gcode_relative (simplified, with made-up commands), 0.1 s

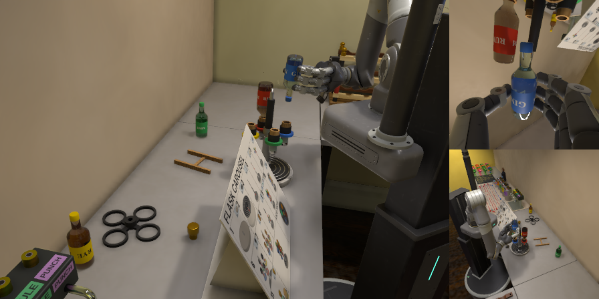R 387 96 350, 1 100 10, -100 2 -9, 42, tips 0 -35 175, 30 31 178, 0 31 178, -30 31 178. Base. Camera -530 759 660, 80 -37 -47, -40 -91 3

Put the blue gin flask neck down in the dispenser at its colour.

G91 G1 X-5.3 Y4.9 Z-11.3 A-0.1 B1.3 C0.2 S27.5
